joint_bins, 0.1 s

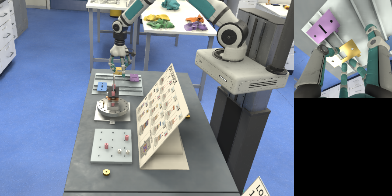R joints 51 52 87 0 41 -33, 437 -466 76, 0 0 -100, 95 -32 0, 39, tips 0 -28 147, 89 -29 145, 13 24 146, -12 24 146, -94 -31 144. Torso joints 803. Base. Camera 911 1026 793, -35 -79 -50, -93 37 8

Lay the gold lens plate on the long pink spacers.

123 118 135 128 131 132 39 128 128 128 128 128 128 128 128 128 128 128 128 128 128 128 128 128 128 128
